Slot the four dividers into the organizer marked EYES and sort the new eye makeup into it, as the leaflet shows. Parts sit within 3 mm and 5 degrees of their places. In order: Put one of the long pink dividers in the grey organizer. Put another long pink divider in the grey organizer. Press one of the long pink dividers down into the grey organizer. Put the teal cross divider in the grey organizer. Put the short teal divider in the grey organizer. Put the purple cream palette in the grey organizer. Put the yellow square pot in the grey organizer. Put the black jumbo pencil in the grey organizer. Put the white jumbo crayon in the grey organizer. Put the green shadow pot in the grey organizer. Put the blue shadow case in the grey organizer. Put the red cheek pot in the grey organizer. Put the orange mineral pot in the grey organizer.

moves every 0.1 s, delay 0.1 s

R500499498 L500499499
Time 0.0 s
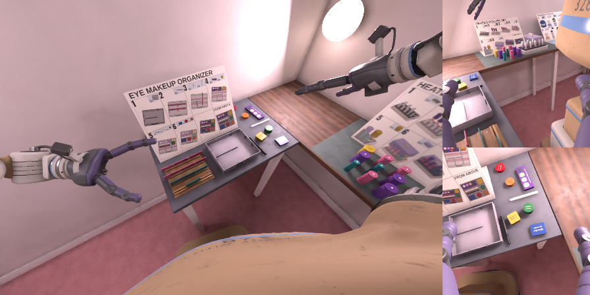C553 R573558344473574562596518522126t500426646i500574647e635521276 L455576295600507503503505400126t500575646i500426647e376573237 E482552

R500497498 L500497499
R500493498e500492499 L500493498e501496501
R500488499e500486498 L500488498e502490501
R500483499e500480498 L500483498e503485502
R500478498e500475497 L500479499e503481502
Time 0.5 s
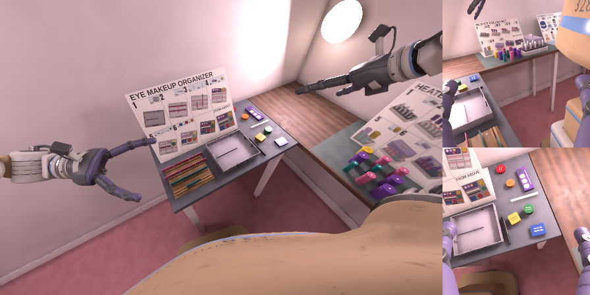C553 R572558344472574562596518522126t500426646i500574647e635521275 L455575295600507503503505400126t500575646i500426647e376575237 E482552

R500474498e500471495 L500474499e502479502
R500471498e499468494 L499471499e501478502
R500474498e499472496 L499474498e501479502
R500479499e500478499 L500479498e502480502
R500479499e500478500 L500480499e502479501
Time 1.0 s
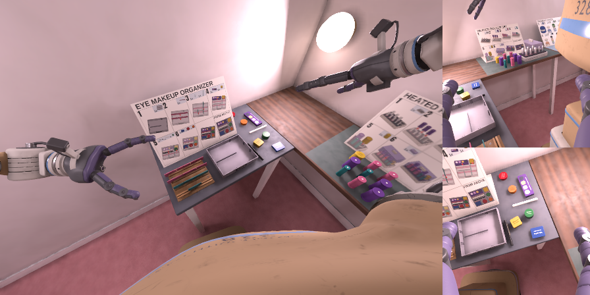C553 R572556345473574562596518522126t500426646i500574647e635517274 L455573296600507503503505400126t500575646i500426647e377575238 E482552

R500477499e500476499 L500478499e501478502
R500478498e500476499 L500478499e501479501
R500477498e500476499 L500477498e501479502
R500478498e500478499 L500478498e501479501
R500477498e500476499 L500477499e501479502
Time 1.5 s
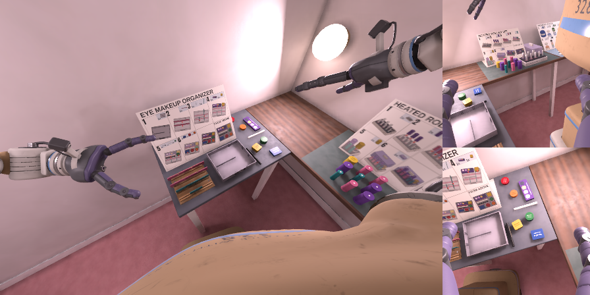C553 R572556346473574562596518522126t500426646i500574647e635517273 L455574297600507503503505400126t500575646i500426647e377576239 E482552

R500478498e500477499 L499478499e501479502
R500479499e500478500 L499479498e501480502
R500479499e500478500 L500480498e501480501
R500479498e500478500 L500479499e501480502
R500477498e500476499 L500477499e501479502
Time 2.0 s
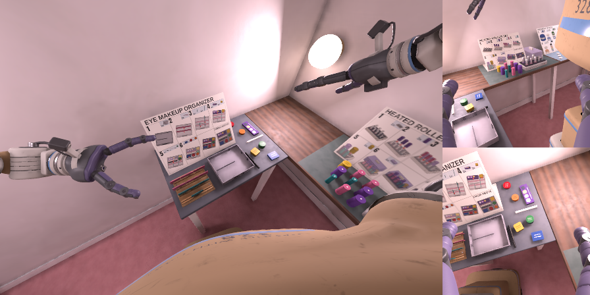C553 R572556346472574562596518522126t500426646i500574647e634516273 L455574297600507503503504400126t500575646i500426647e377576239 E482552

R500478498e500477500 L500478498e501479501
R500477498e500476500 L500477498e501478501
R500477498e499476500 L500477498e501478502
R500476499e499476500 L499477499e501478502
R500477499e499477500 L499478499e501479502
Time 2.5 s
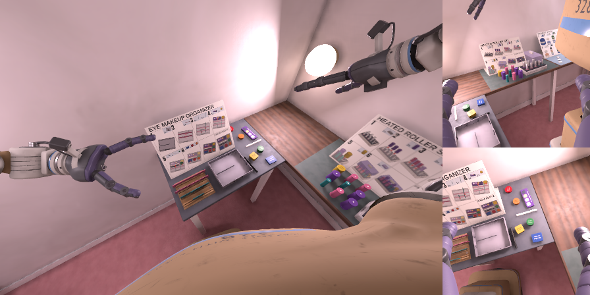C553 R572556346473574562596518522126t500426646i500574647e634515273 L455574297600507503503505400126t500575646i500426647e378576239 E482552

R500480498e500479500 L500480498e502481502
R500483498e501481501 L500483498e502480501
R500488498e501486502 L500488498e502485501
R500494498
L500497499
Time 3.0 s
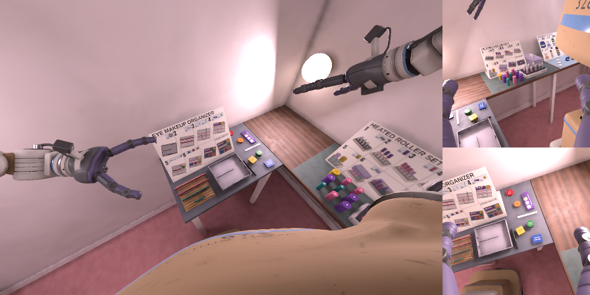C553 R572559346472574562596518522126t500426646i500574647e635516273 L454576297600507503503505400126t500575646i500426647e378576239 E482552

hold
hold
hold
hold
R499499498500501501500
R498500499499503503500
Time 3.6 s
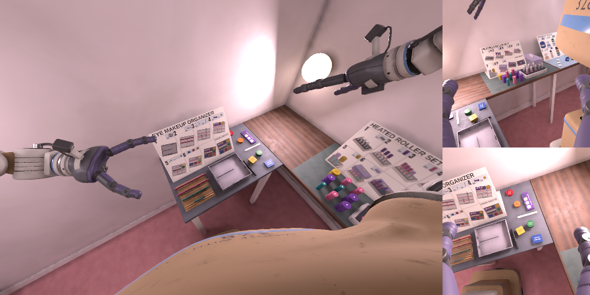C553 R572558346472574562596518522126t500426646i500574647e635515273 L454576297600507503503505400126t500575646i500426647e379576240 E482552

R497502500498505506500
R496503500496508509500
R495504500495510512500
R494506501493513515500
R493508502492516517500
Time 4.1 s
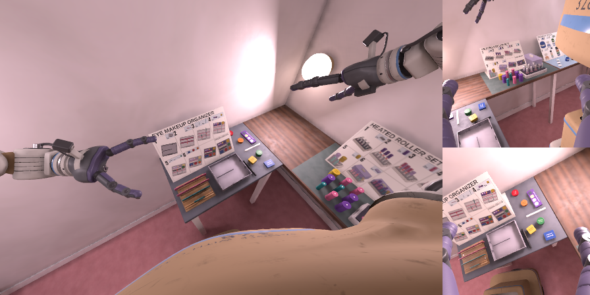C553 R570560347469573561594533508126t500426646i500574647e635517274 L454576297600507503503505400126t500575646i500426647e379576240 E482552

R492509502491518519500
R490510502489520522500
R489511502487522525500
R488514502485524527500
R487514502484527528500e500516509
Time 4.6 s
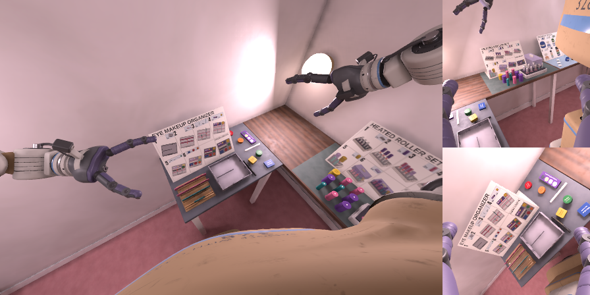C553 R565566349463572558571563468126t500426646i500574647e635523278 L454576297600507503503505400126t500575646i500426647e379576240 E482552

R487516502482529530500e499514507
R486516501480530531500e499516507
R485517500478531532500e498521508
R485519500476532533500e498522509
R485520500474534534500e497524508
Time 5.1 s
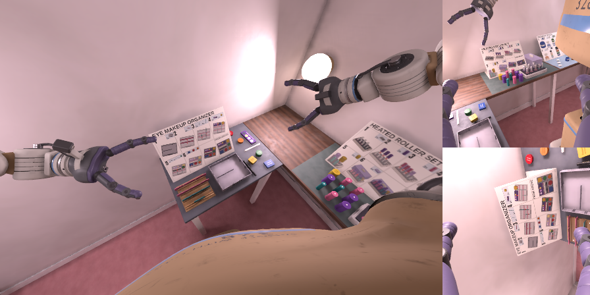C553 R556577351453569555494560420126t500426646i500574647e634534283 L454576297600507503503505400126t500575646i500426647e379576239 E482552

R485519499473535534500
R485519498472535534500
R484521497470536534500
R484522497469536534500
R484521496468537534500e494525504
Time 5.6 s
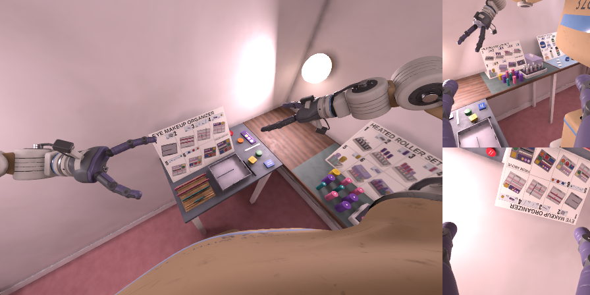C553 R549587351447566553430500429126t500426646i500574647e633544285 L454576297600507503503505400126t500575646i500426647e379576239 E482552

R484522495466537534500e494523503
R484521494466536533500e494524502
R484522493467535532500e493525500
R485521492467535531500
R485521492467535530500
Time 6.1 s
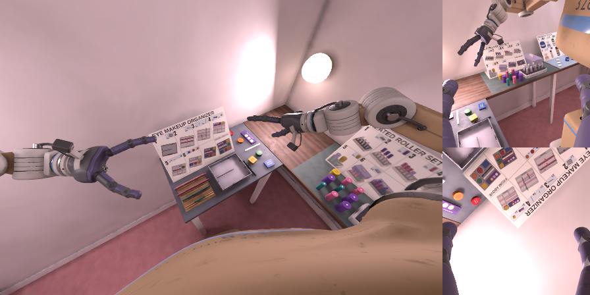C553 R540600349441563550432428511126t500426646i500574647e629559286 L455576297600507503503505400126t500575646i500426647e379576239 E482552

R486520491467534528500
R486519491468532527500e491521499
R487518491470530525500e492517498
R488517490472529523500e492518497 L500499498
R489516490473527522500e491518496
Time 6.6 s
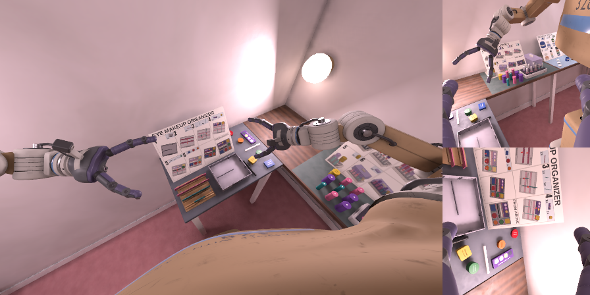C553 R533610345440563549487432572126t500426646i500574647e625568285 L455576297600507503503505400126t500575646i500426647e379576239 E482552

R489514490475525520500e492516496
R490513490477523518500e492514497
R491512490479521516500
R492511491481519514500
R493508492483516512500
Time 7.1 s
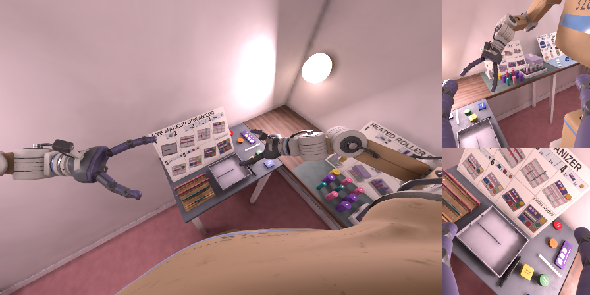C553 R528617341439563548539472588126t500426646i500574647e622575283 L455576297600507503503505400126t500575646i500426647e379576239 E482552

R494507493486513510500
R496506494489511508500
R497504495491509506500e497503500
R498502496494506504500e498500502
R499500498497503502500
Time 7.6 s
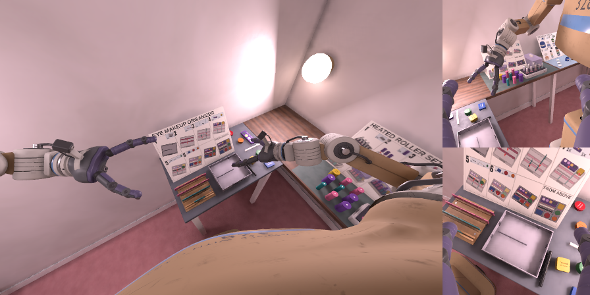C553 R525621338439564546559498580126t500426646i500574647e619580281 L455576297600507503503505400126t500575646i500426647e379576239 E482552

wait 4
R500498498
hold
R500498498
hold
hold
hold
L499500498
L495507498499498500500
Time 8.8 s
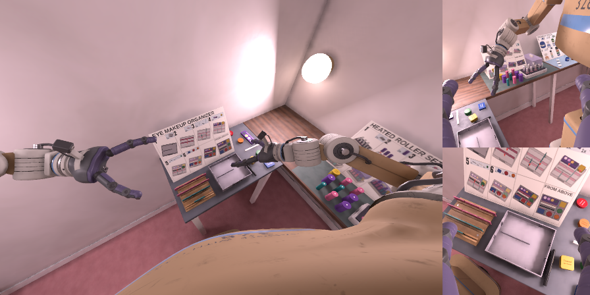C553 R525621338439565546561500580126t500426646i500574647e619579281 L455576297600507503503505400126t500575646i500426647e379576239 E482552

L489518498498494499500
L481532497497490499500
L473545492496487500500e491505465
L466556485495485503500e488500457
L460565476495484506500e489497452
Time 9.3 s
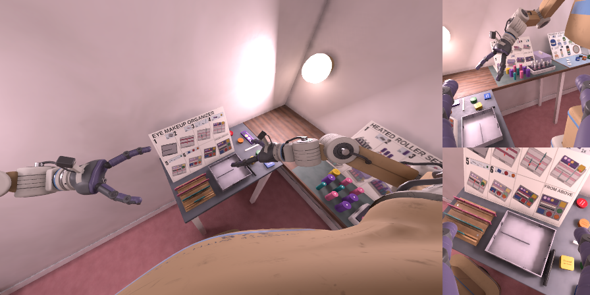C553 R525621338439565546561500580126t500426646i500574647e619579281 L447589296599507515515500401126t500575646i500426647e377579229 E482552

L455574465494483509500e489492449
L451575452493485512500e490485449
L449573440492487516500e490478452
R501499499 L448567430492490518500e490472457
L451556425493494520500
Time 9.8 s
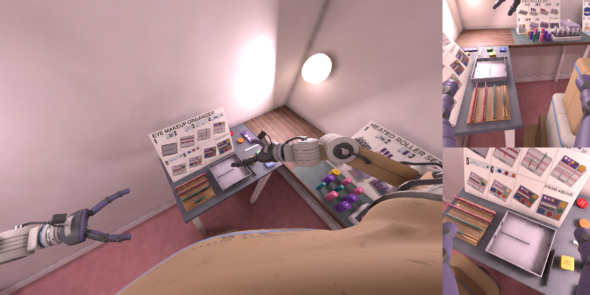C553 R525621338439565546561500580126t500426646i500574647e619579282 L423626278588526539542495409126t500575646i500426647e371573204 E482552

L455543426493498519500
L459532429493501518500
L465522438494504516500
L473514450495505513500
L480507462496504509500
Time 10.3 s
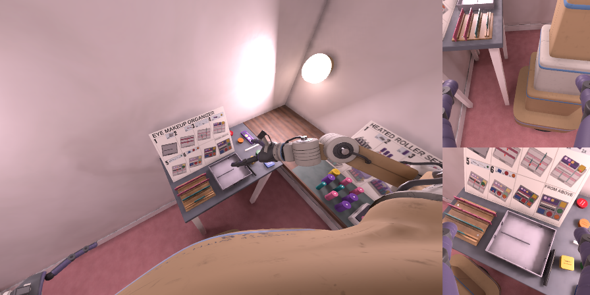C553 R525621338439565546561500580126t500426646i500574647e619579282 L399649242574556537545499411126t500575646i500426647e367557191 E482552

L489503477498503505500
L496500490499501503500
hold
hold
hold
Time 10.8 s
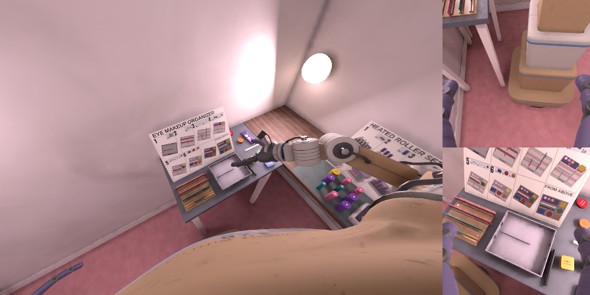C553 R525621338439565546561500580126t500426646i500574647e619579282 L393651231569564532542500409126t500575646i500426647e366552190 E482552

hold
hold
L502498499
L503497499
hold
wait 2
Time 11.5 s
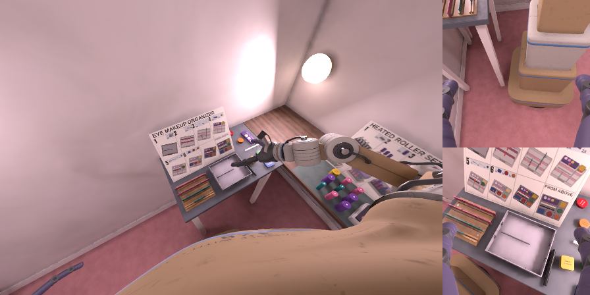C553 R525621338439565546561500580126t500426646i500574647e619579282 L394651231569564532542500409126t500575646i500426647e366551190 E482552

B500498499
B498492494
B495481486
B492470478
B489460471
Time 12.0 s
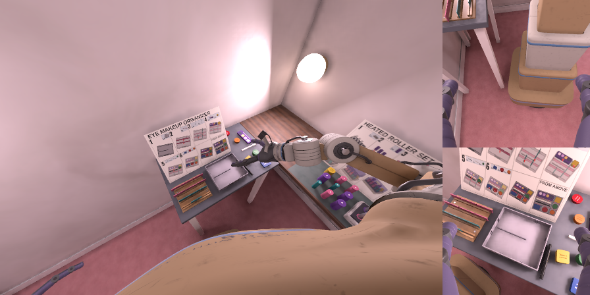C553 R526621338440565546561500579126t500426646i500574647e620579283 L395651231570564532542500409126t500575646i500426647e367551189 E482552

R505499499500500501500 B487453466
R501499499 B485447462
B484443459
B484444459
B484445460
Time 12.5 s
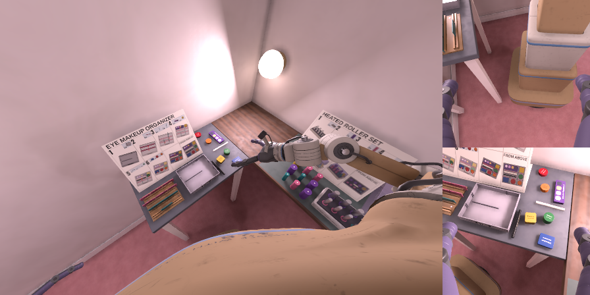C553 R525621338439564546561500579126t500426646i500574647e616579283 L394651231569564532542500409126t500575646i500426647e363551187 E482552

B486451464
B488458469
B491468476
B494478484
B498490493
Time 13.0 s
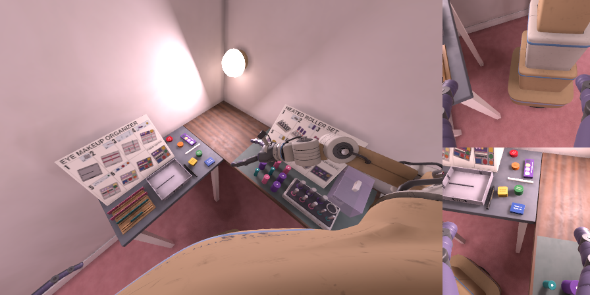C553 R524621338439564546561500580126t500426646i500574647e616580283 L393650231569565532542500409126t500575646i500426647e363551189 E482552

B503496496
B511497493
B519495487
B527493482
B534491477
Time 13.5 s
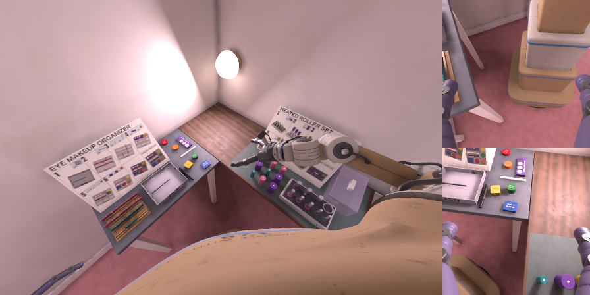C553 R525621339439564547561500579126t500426646i500574647e620580283 L394651231570564532542500409126t500575646i500426647e367551189 E482552

R502500502 B540489473
B545488470
B549487467
B550486466
B551485466
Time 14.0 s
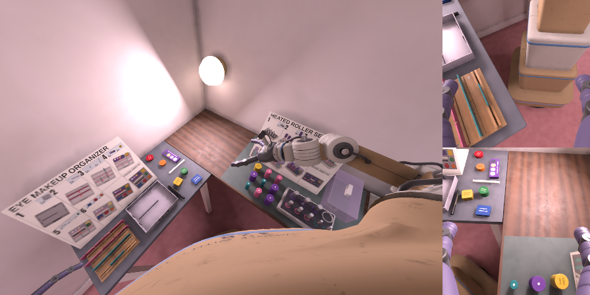C553 R525621338439564546561500579126t500426646i500574647e619580281 L394651231569564532542500409126t500575646i500426647e367551186 E482552

B548486467
B545487469
B542489472
B535491476
B528492481
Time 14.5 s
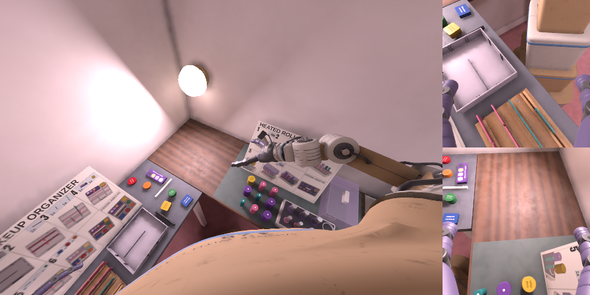C553 R525621338439564546561500580126t500426646i500574647e619579280 L394651230569564532542500409126t500575646i500426647e366551186 E482552

B520494487
B512497492
hold
hold
hold
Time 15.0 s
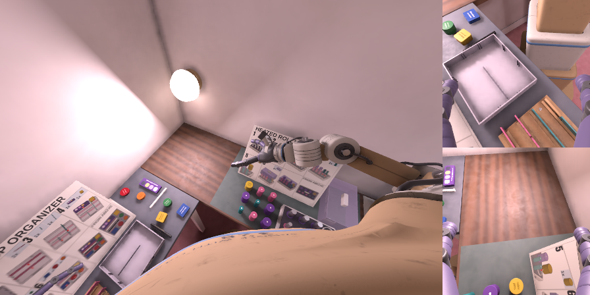C553 R525621338439564546561500580126t500426646i500574647e620579281 L394651230569564532542500409126t500575646i500426647e366551190 E482552

hold
hold
hold
hold
hold
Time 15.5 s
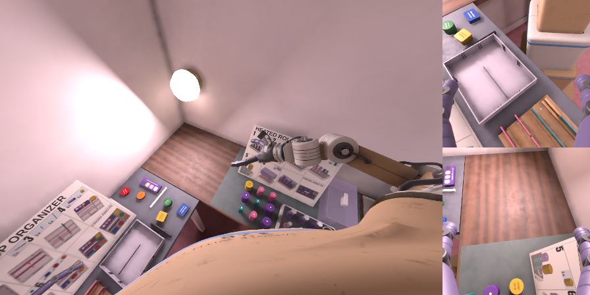C553 R525621338439564546561500580126t500426646i500574647e619579282 L394651231569564532542500409126t500575646i500426647e366551190 E482552

E506500
E526498
E557496
E592493
E622491
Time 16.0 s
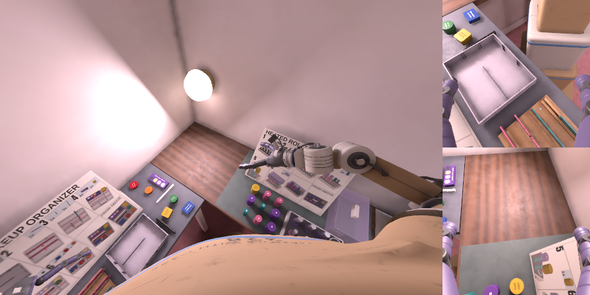C552 R538621334445564554570500571126t500426646i500574647e625580267 L394651244573564523530500405126t500575646i500426647e362552207 E489552

E641489
E646489
E638490
E616491
E582494
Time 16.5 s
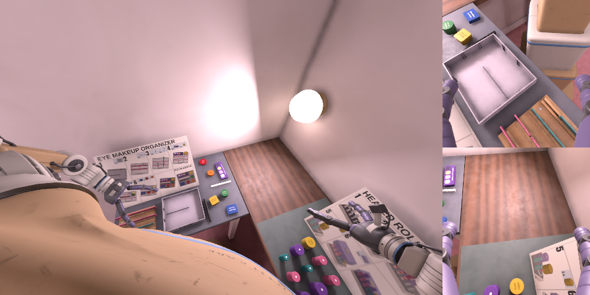C549 R599622279498564577600500503126t500426646i500574647e615581170 L432652313569564466456500410126t500575646i500426647e383553309 E533549

hold
hold
hold
hold
hold
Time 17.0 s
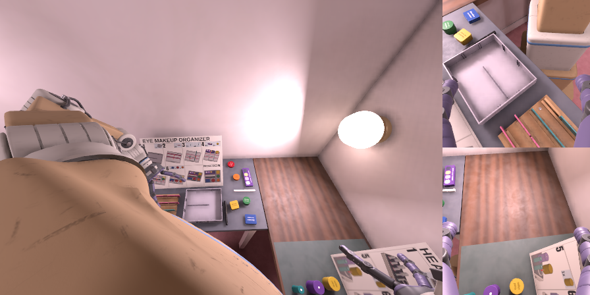C548 R605622263510564576599500487126t500426646i500574647e604581153 L446652323562564456442500418126t500575646i500426647e397553327 E542548

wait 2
L499500498501503501500t500489500i500511500
L498501497501506501500t500488500i500512500
L498502497502511502500t500489500i500511500
L497503496503514503500t500492499i500510499
L496504495503517504500t500494500i500511500
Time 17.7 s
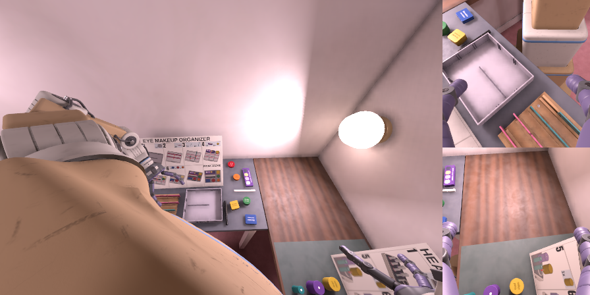C548 R605622263510564576599500487126t500426646i500574647e604581153 L445653322558566452436500423109t500563646i500438647e398555328 E542548

L495505494503519504500t500494500i500511500
L495505494504520503500t500494500i500512500
L495505493504520503500t500493500i500512500
L495505493504519503500t500493500i500512500
L496505493505519503500t500492500i500512500
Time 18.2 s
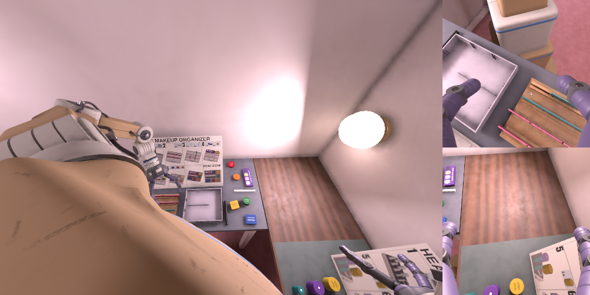C548 R605622263510564576599500487126t500426646i500574647e603581153 L442657320537572441415501447082t500553646i500454647e404561330 E542548

L496505494505519503500t500492500i500512500
L496506493505519502500t500492500i500512500
L495506493505519502500t500492500i500512500
L495506493505519501500t500489500i500512500
L495505494505519501500t500488500i500512500
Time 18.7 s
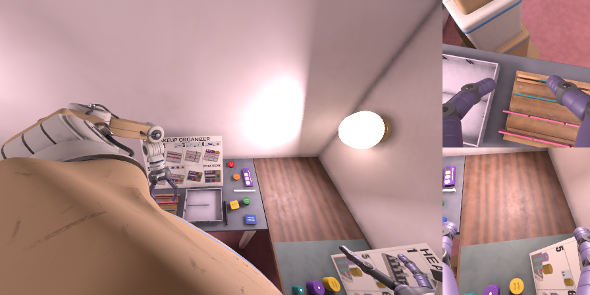C548 R605622263510564576599500487126t500426646i500574647e603581153 L439660317514578439402501479053t500541646i500471647e408564332 E542548

L495505495505519501500t500488500i500511500
L495505496505519501500t500488500i500506500
L495506497505520500500t500488500i500505500e508502505
L495506498505519499500t500493500
L494505500505518499500t500495498i500511496
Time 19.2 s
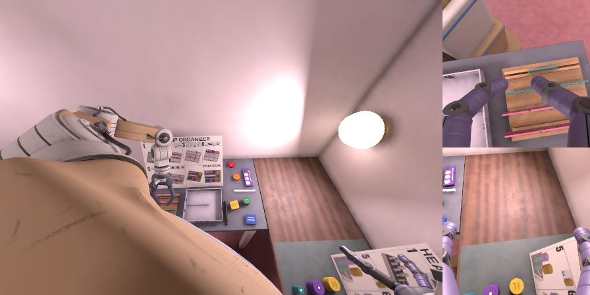C548 R605622263510564576599500487126t500426646i500574647e603581153 L436664315491584446401500517020t500521646i500484647e412566334 E542548

L494505501505519499500t500495500i500501500
L494506502505519499500t500494498i500507497
L494506504505519498500t500490497i500511495
L494505505505519498500t500499500i500496501
L494505506505519498500t500502502
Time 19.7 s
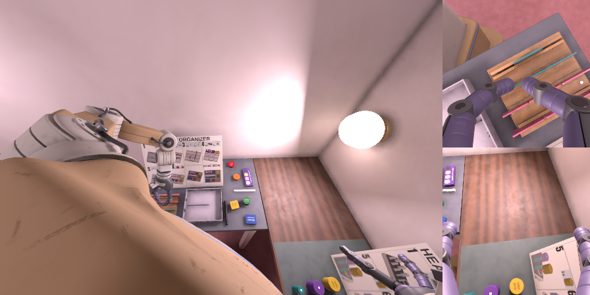C548 R605622263510564576599500487126t500426646i500574647e603581153 L432668318478588459413500548000t500511644i500495643e414568335 E542548

L494506507505519497500
L494506509504518497500
L492506510504519497500
L493506510504519496500
L493505509504519496500
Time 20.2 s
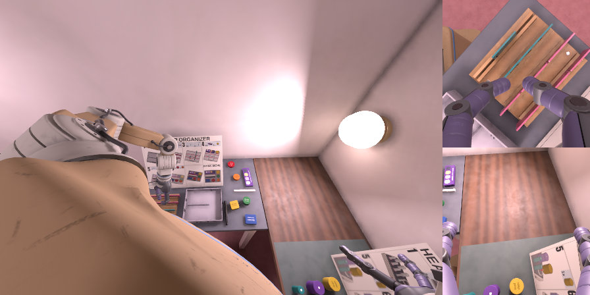C548 R605622263510564576599500487126t500426646i500574647e603581153 L429671322471592473431500572012t500515646i500486646e414569334 E542548

L493505509503518496500
L492505510503518496500
L492506511503519495500
L493506510503519495500
L493506509502519495500
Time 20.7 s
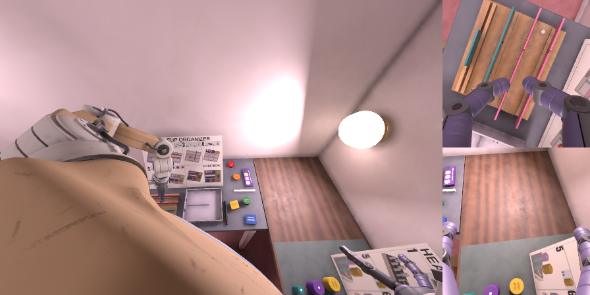C548 R605622263510564576599500487126t500426646i500574647e603581153 L426675328472595487459500591013t500515646i500486646e411567333 E542548

L493505510502518495500
L493505509501517495500
L494504508501515496500
L496503506501512497500
L497501504501509498500
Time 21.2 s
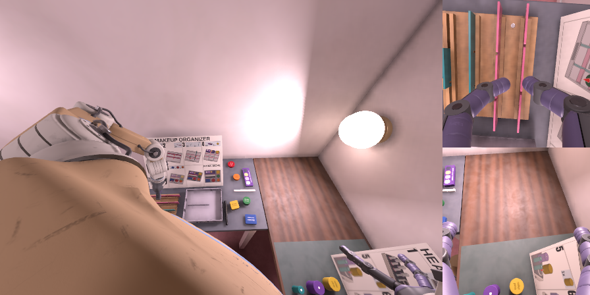C548 R605622263510564576599500487126t500426646i500574647e603581153 L423678334477597497489500599013t500515646i500486646e408564332 E542548

L498500501
hold
hold
hold
L502505499500500499500
L504513500
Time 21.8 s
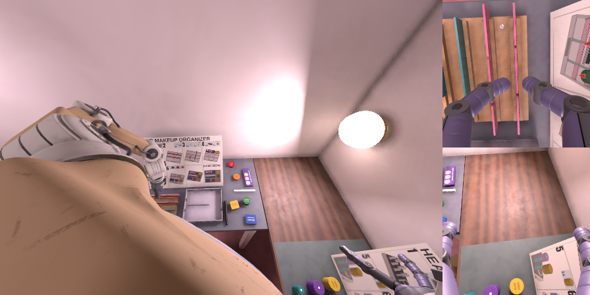C548 R605622263510564576599500487126t500426646i500574647e603581153 L422679335479598499497500600013t500515646i500486646e407564332 E542548

L504518500
L503518500
L502515499
L501511498
hold
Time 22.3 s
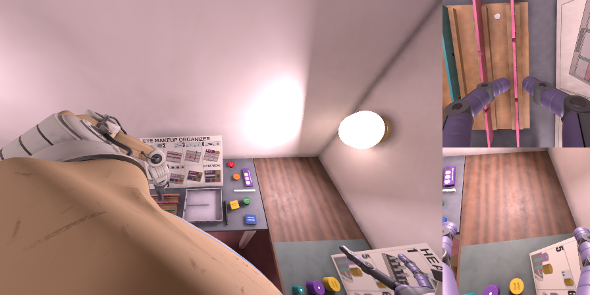C548 R605622263510564576599500487126t500426646i500574647e603581153 L424688335479598499497500600013t500515646i500486646e411571331 E542548

L500501499
hold
Lt500495500i500505500
hold
Lt500494500
Lt500494500i500505500
